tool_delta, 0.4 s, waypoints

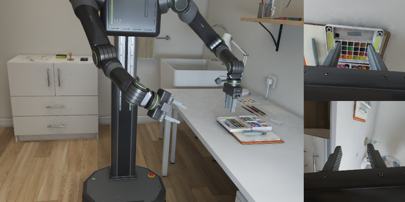R 126 374 1018, 81 46 36, 38 -88 27, 51. L 418 449 1345, 0 100 0, -21 0 98, 52. Camera 562, 2 31 95, 100 -5 0

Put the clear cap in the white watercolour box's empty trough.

R500500500 L500501480500500500500
